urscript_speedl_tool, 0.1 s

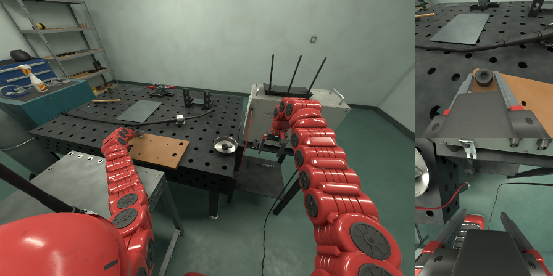R 316 524 486, 0 100 0, 97 0 -26, 80. L -459 580 721, -8 57 82, 100 0 10, 48. Camera 631, 0 65 76, 100 0 0

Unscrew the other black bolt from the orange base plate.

speedl(in_tool([0.004, -0.003, 0.001, 0.00, 0.00, -0.01]), a=5) # right
rq_move(0) # right
speedl(in_tool([0.002, -0.009, -0.002, 0.00, 0.00, 0.00]), a=5) # left
rq_move(100) # left
